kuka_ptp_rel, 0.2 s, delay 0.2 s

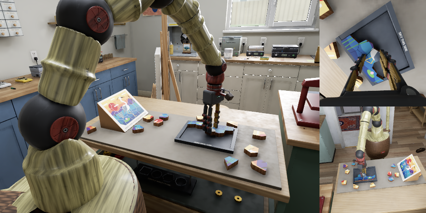R joints 40 28 30 77 0 45 -84, 528 -410 912, 0 0 -100, -70 72 0, 48. Torso joints 244. Base. Camera -326 -277 1359, 92 11 -38, 11 -99 -3

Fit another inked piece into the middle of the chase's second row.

GRIP(63.4)
